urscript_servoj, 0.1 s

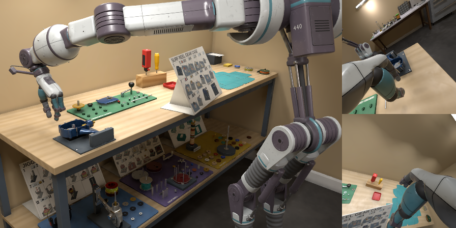R joints 119 21 -63 112 70 -114 81, 597 68 567, 0 0 -100, 100 0 0, 119, tips 21 -14 152, 30 130 154, 6 130 155. L joints 92 78 -100 49 -74 104 0, 401 875 72, 0 0 -100, 85 52 0, 13, tips 22 -35 153, 23 -82 155, 9 -54 93. Torso joints 500. Base. Camera -923 989 584, 83 -42 -37, -44 -90 3
servoj([2.0773, 0.3624, -1.0916, 1.9568, 1.2198, -1.9882, 1.4084]) # right
rq_move(0) # right
set_thumb([0.021, -0.014, 0.152]) # right
set_index([0.030, 0.130, 0.154]) # right
set_middle([0.006, 0.130, 0.155]) # right
servoj([1.6092, 1.3533, -1.7503, 0.8520, -1.2944, 1.8072, -0.0052]) # left
rq_move(228) # left
set_thumb([0.022, -0.035, 0.153]) # left
set_index([0.023, -0.082, 0.155]) # left
set_middle([0.009, -0.054, 0.093]) # left
set_torso([0.500])
set_base([0.000, 0.000, 0.0000])

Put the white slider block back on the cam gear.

servoj([1.6014, 1.3524, -1.7350, 0.8274, -1.2412, 1.8221, 0.0705]) # left
rq_move(230) # left
set_thumb([0.021, -0.035, 0.153]) # left
set_index([0.023, -0.082, 0.154]) # left
set_base([0.000, 0.000, -0.0003])
